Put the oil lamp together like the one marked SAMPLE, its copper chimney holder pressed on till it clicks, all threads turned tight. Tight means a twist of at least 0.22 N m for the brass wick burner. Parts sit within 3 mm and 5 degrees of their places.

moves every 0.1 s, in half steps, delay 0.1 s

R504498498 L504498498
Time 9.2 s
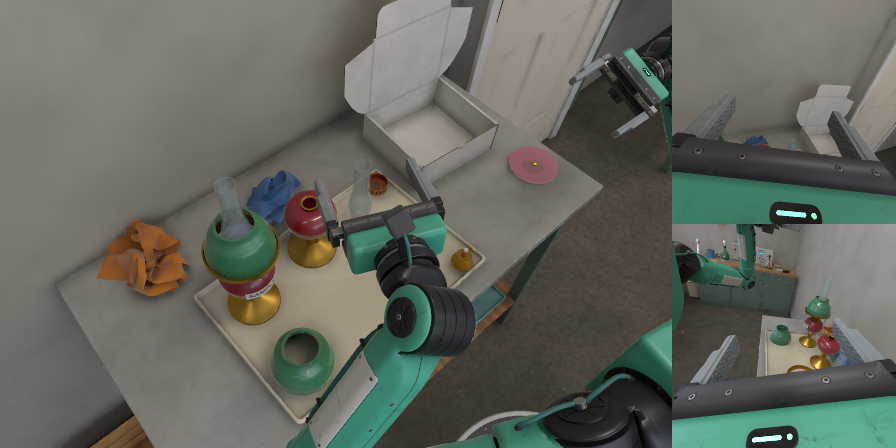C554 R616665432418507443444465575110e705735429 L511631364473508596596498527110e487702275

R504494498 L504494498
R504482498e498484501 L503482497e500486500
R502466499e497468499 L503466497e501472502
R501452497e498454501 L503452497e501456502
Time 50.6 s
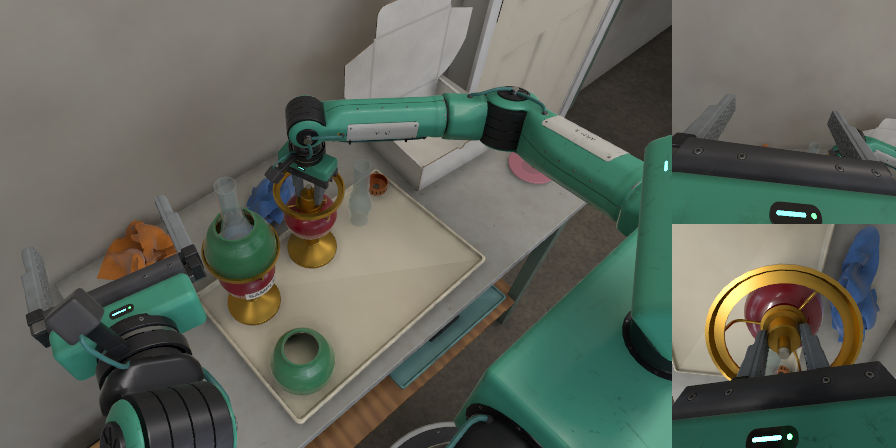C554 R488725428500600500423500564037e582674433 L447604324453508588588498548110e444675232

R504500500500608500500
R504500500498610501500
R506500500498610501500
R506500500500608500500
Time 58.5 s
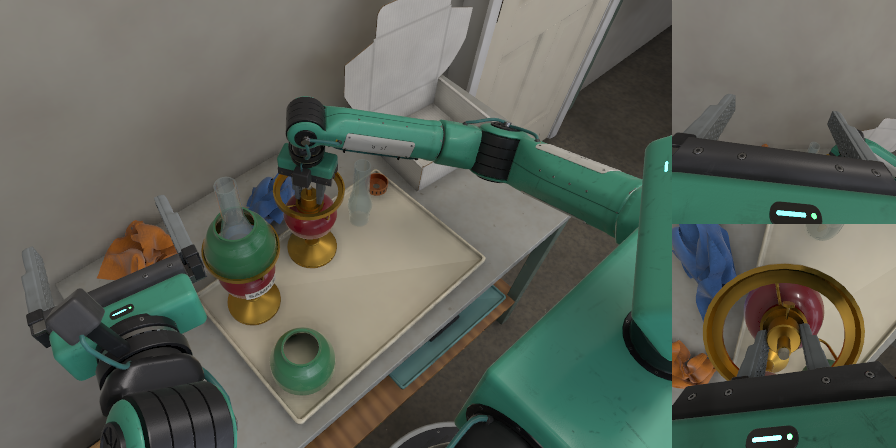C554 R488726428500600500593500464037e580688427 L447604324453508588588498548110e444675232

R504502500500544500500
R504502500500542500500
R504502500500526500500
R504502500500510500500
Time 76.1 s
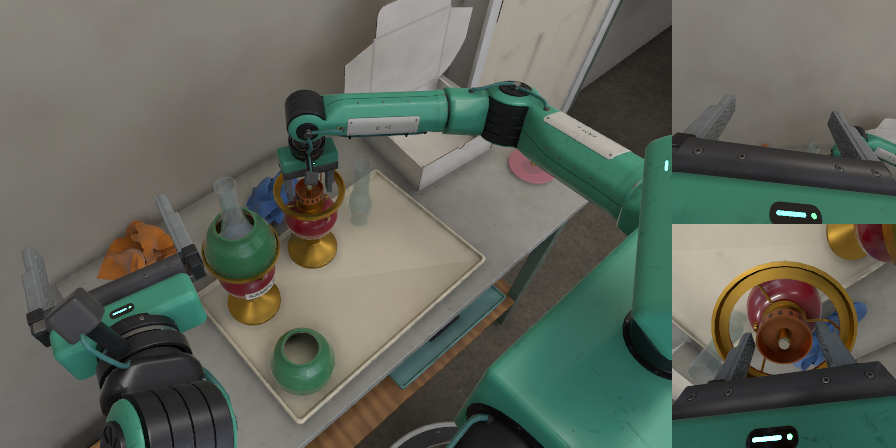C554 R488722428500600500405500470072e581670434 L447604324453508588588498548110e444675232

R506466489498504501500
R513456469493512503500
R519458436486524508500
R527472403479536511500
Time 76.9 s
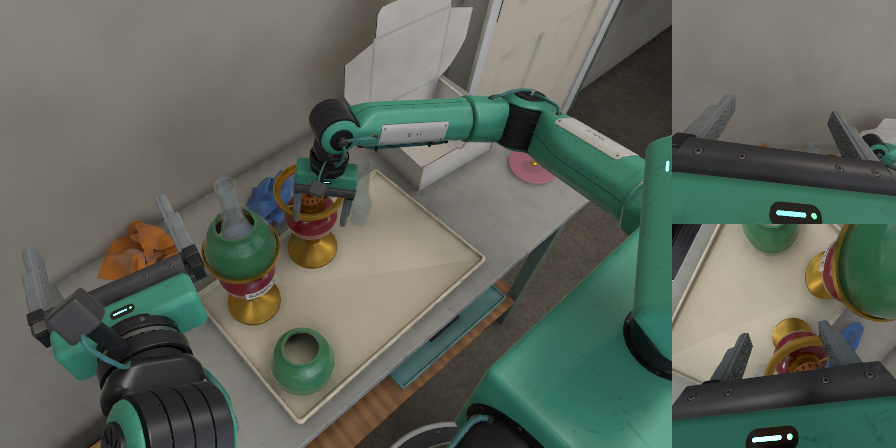C554 R495714398484596478402487515087e592681436 L447604324453508588588498548110e444675232

R511528400467552514509
R509536406467552514500
R504544410467554514509
R500552414467554514500
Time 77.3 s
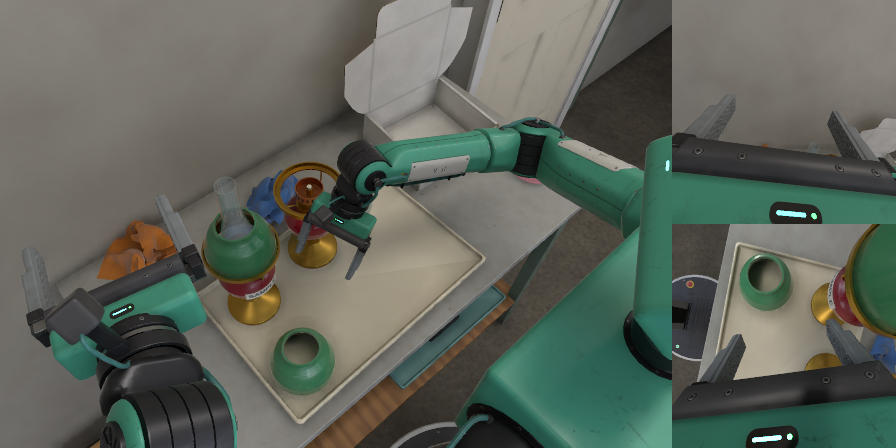C554 R496722378464587466417486554105e600696432 L447604324453508588588498548110e444675232

R495562420467552514500
R489574425469550515500
R485576437473544513500
R485568452480534510500
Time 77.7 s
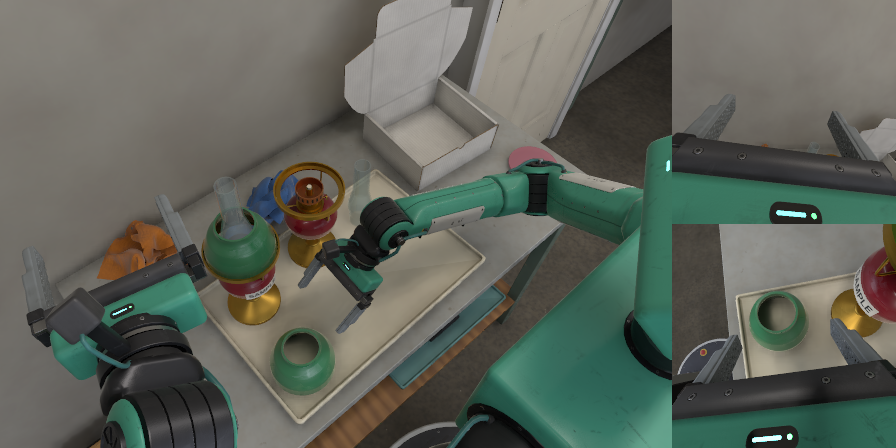C554 R494736363444575464442495581105e607716421 L447604324453508588588498548110e444675232

R485554469485524506500
R489536483491514504500
R493518492496508502500
R499506498
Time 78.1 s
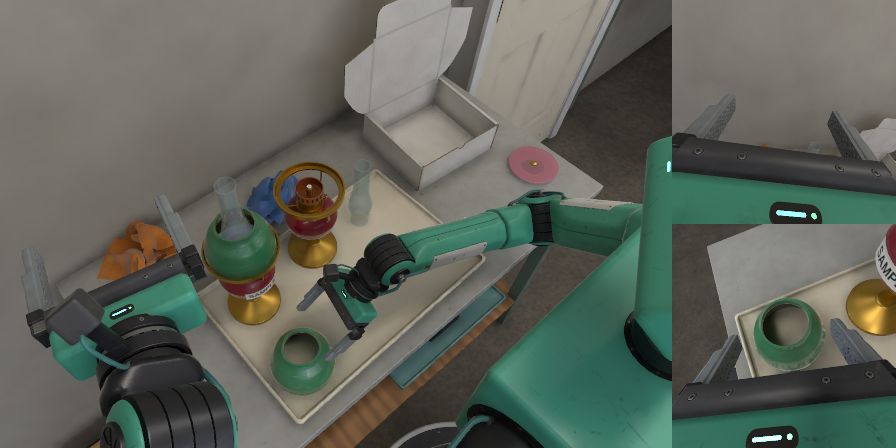C554 R491744358438571466453500588105e609724413 L447604324453508588588498548110e444675232

hold
hold
hold
R493508494
R485518489
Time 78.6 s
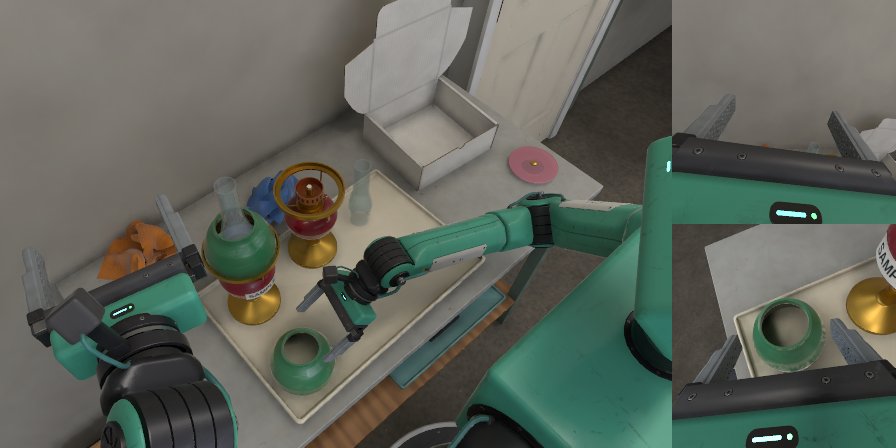C554 R490745358437571467453500588105e609724413 L447604324453508588588498548110e444675232

R479526485
R477528486
R480524487
R485518491
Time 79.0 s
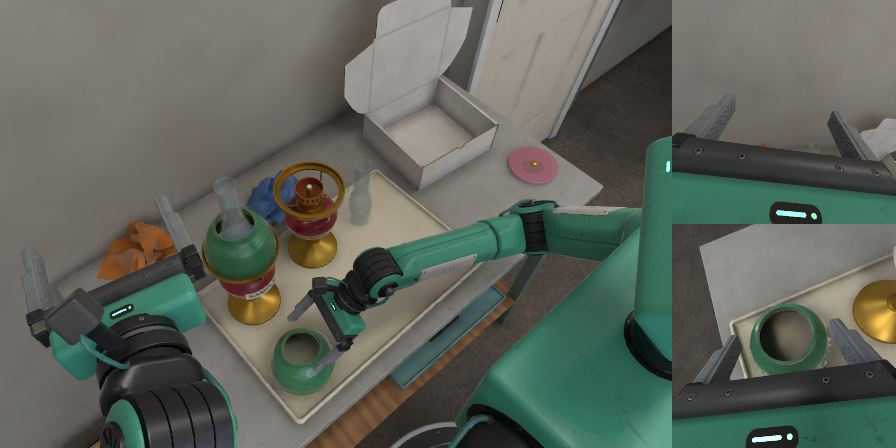C554 R485751355438571467453500588105e605726409 L447604324453508588588498548110e444675232

R491512493
R496508495
hold
hold
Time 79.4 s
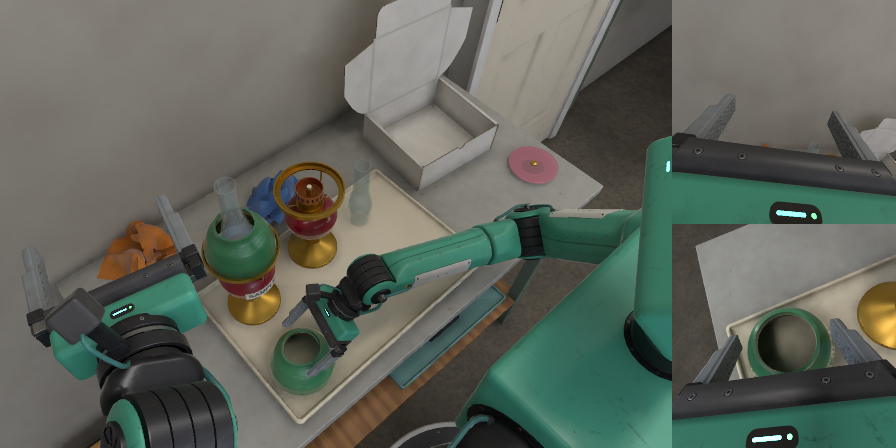C554 R483753354438571467453500588105e603727408 L447604324453508588588498548110e444675232

R502498499501500502466
hold
hold
R503496501
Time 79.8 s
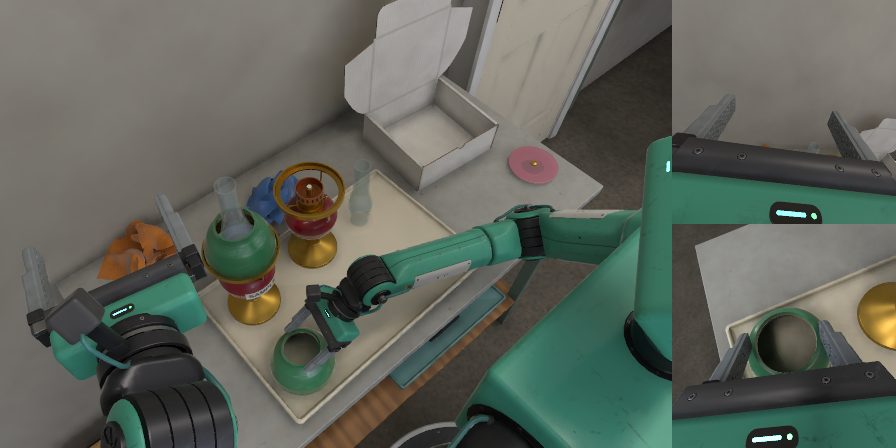C554 R483753354437570467453499588077e604727407 L447604324453508588588498548110e444675232

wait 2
R504496498498500501494
R504494498
R504484500
R505468502500500500500
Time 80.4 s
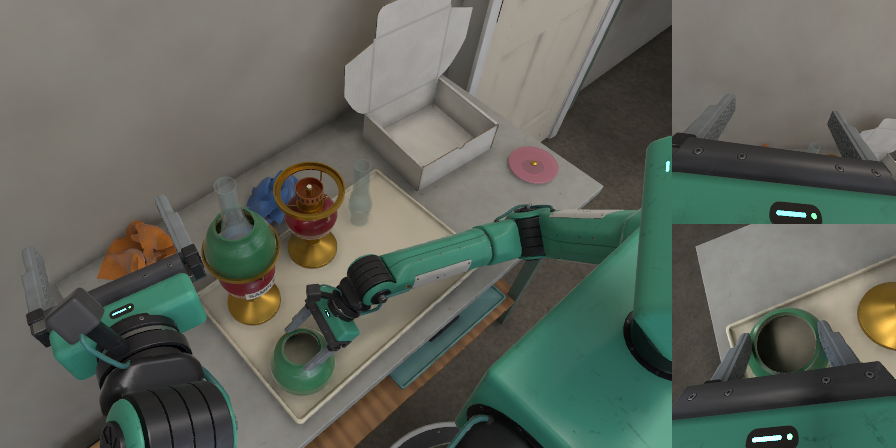C554 R483753354437570466453500588077e604726408 L447604324453508588588498548110e444675232

R515442505
R526418511
R534396521500504500500
R538384530500510500500
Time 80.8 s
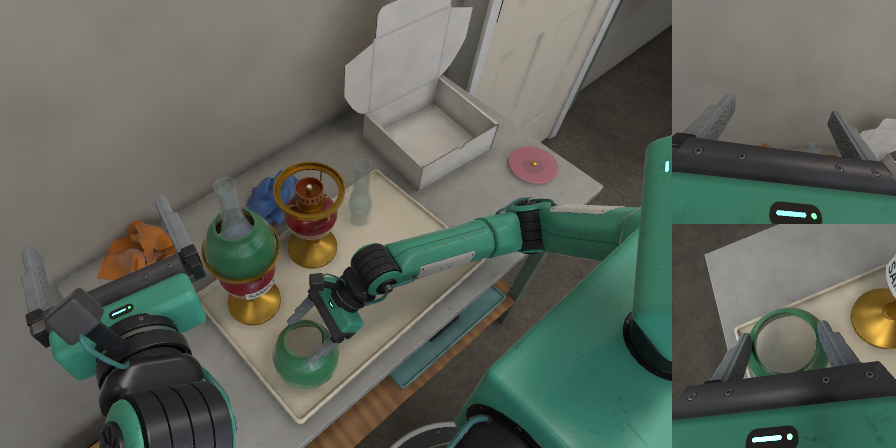C554 R487740356437570467453500588077e604722413 L447604324453508588588498548110e444675232

R537378539501518502500
R535378548501524502500
R530382559499528503500
R528386569498530501500
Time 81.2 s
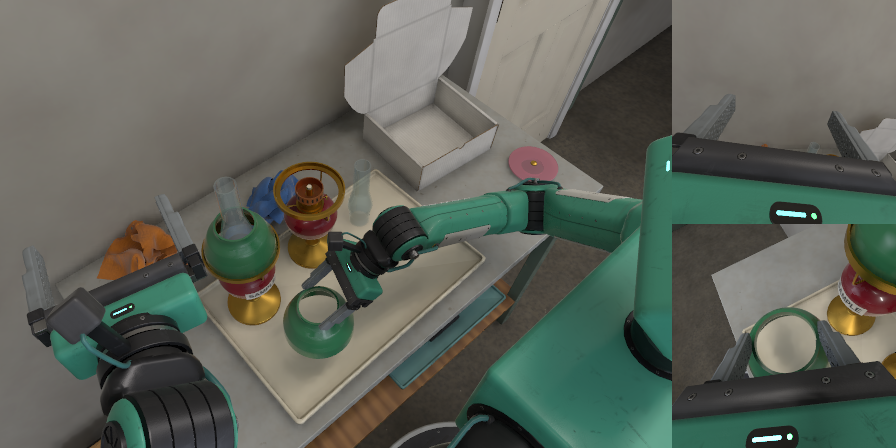C554 R494716364433570476466500594077e604715420 L447604324453508588588498548110e444675232

R522394580500532500500
R515400591500532500500
R508412605501534502500
R501424614501534502500
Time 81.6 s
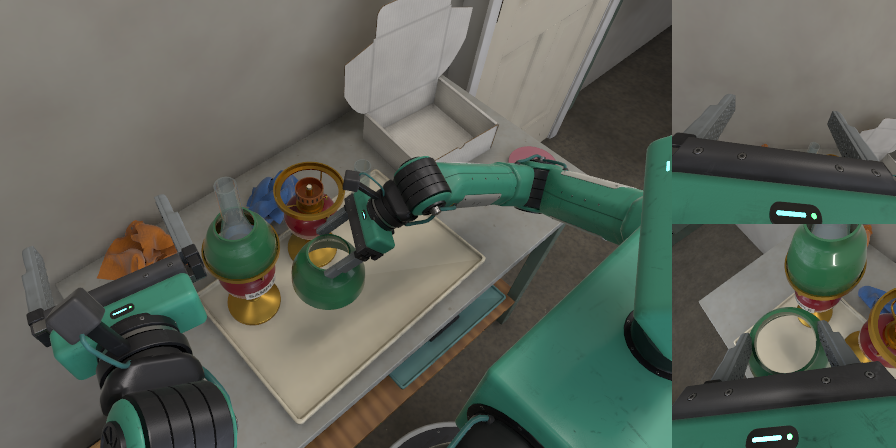C554 R497695382430571491487500599077e603706427 L447604324453508588588498548110e444675232

R491442622501532502500
R484460625500532500500
R476480626500530500500
R471496620501526502500
